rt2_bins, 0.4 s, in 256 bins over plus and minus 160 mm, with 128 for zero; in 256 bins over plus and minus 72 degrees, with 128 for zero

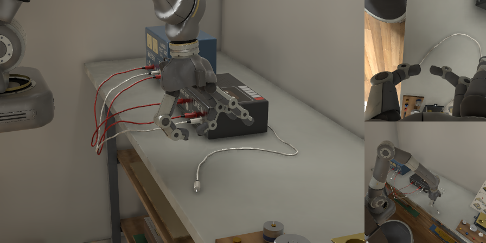R 416 -321 88, 7 -8 -99, 99 15 6, 19, tips 0 -22 158, 30 125 157, 0 21 160, -30 124 157. Base. Camera -21 -1443 571, 32 88 -35, 94 -35 -1

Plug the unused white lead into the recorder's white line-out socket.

0 118 81 113 128 132 104 222 128 128 128 128 128 128 128 128 128 128 128 128 128 128 128
